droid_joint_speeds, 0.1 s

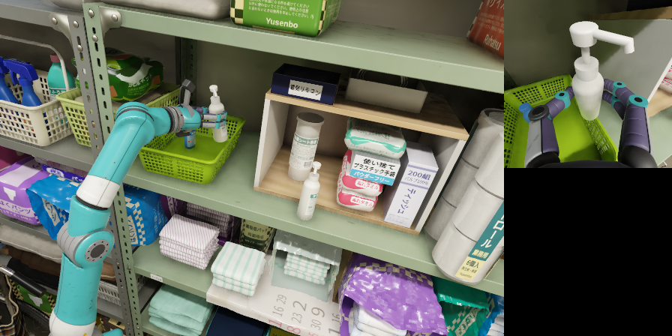R joints 66 8 31 -21 69 73, 233 -403 1575, 38 -92 -14, -93 -38 0, 33, tips 0 -23 122, 10 24 123, -10 24 123. Torso joints 582. Camera -474 -115 1890, 74 -43 -52, -45 -89 10

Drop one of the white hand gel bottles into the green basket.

[-0.31, 0.11, 0.09, 0.03, -0.15, 0.10, 0.83, 0.000, 0.000, 0.000, 0.000, 0.000, 0.000, 0.000, 0.000, 0.000, 0.000]
